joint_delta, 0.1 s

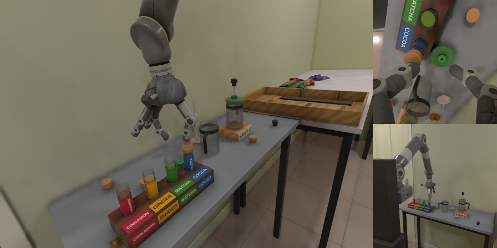R joints 15 45 9 104 -29 40 -12, 586 -90 155, -3 -7 -100, 99 16 -4, 49, tips 0 -37 176, 30 125 157, 0 35 178, -30 123 159. Torso joints 931. Base. Camera 250 297 382, 56 -75 -36, -82 -56 -10

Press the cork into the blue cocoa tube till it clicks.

R506478500530506464512501t500499502i500500500m500500500r500502498 B500500500
